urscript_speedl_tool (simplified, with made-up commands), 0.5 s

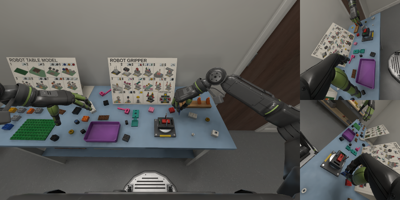R 154 446 332, 0 100 1, -100 0 1, 0, tips 14 39 124, 24 53 126, 6 54 125, -10 43 56, -22 42 51. L -303 362 237, 0 100 0, -77 0 -63, 96, tips 15 12 123, 21 -106 124, 4 -106 125, -13 -107 122, -28 -104 102. Base. Head 0 49. Camera 1401, 0 75 66, 100 0 0

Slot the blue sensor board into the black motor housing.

right: speedl(in_tool([0.076, 0.064, 0.021, 0.01, 0.00, 0.01]), a=5)
right: rq_move(255)
right: set_thumb([0.000, 0.000, 0.000])
right: set_index([0.000, 0.000, 0.000])
right: set_middle([0.000, 0.000, 0.000])
right: set_ring([0.000, 0.000, 0.000])
right: set_little([0.000, 0.000, 0.000])
left: speedl(in_tool([-0.001, 0.001, 0.000, 0.00, 0.00, 0.00]), a=5)
left: rq_move(0)
left: set_thumb([0.000, 0.000, 0.000])
left: set_index([0.000, 0.000, 0.000])
left: set_middle([0.000, 0.000, 0.000])
left: set_ring([0.000, 0.000, 0.000])
left: set_little([0.000, 0.000, 0.000])
set_base([0.000, 0.000, 0.000])
set_head([0.00, 0.00])
